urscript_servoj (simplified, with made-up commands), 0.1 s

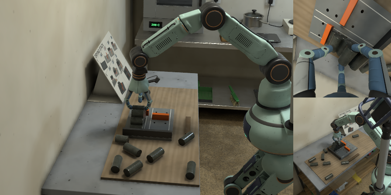R joints -8 39 81 -12 54 -74, 567 48 123, 0 -15 -99, 1 99 -15, 58, tips 0 -35 145, 33 17 146, -34 17 146. Torso joints 278. Base. Camera 374 1714 993, 9 -89 -44, -99 -10 2
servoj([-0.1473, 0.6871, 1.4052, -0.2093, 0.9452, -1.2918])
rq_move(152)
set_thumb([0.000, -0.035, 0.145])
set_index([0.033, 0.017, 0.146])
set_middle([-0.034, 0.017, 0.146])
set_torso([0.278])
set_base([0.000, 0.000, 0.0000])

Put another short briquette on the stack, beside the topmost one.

servoj([-0.1497, 0.6946, 1.4060, -0.2106, 0.9348, -1.2871])
rq_move(179)
set_thumb([0.000, -0.037, 0.146])
set_index([0.029, 0.017, 0.145])
set_middle([-0.030, 0.017, 0.146])
